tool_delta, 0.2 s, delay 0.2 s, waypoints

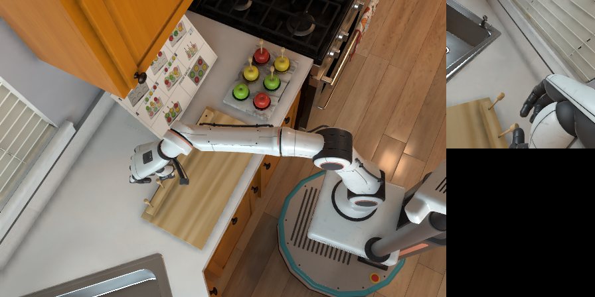R -333 1325 395, 0 100 0, -99 0 -16, 12, tips 24 43 154, 25 91 157, 9 62 105, -14 57 94, -30 56 84. Base. Camera 1460, -8 93 35, 100 8 0

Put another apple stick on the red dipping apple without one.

R498499500499500500501t500500500i500500501m500500499r500501499l500500500
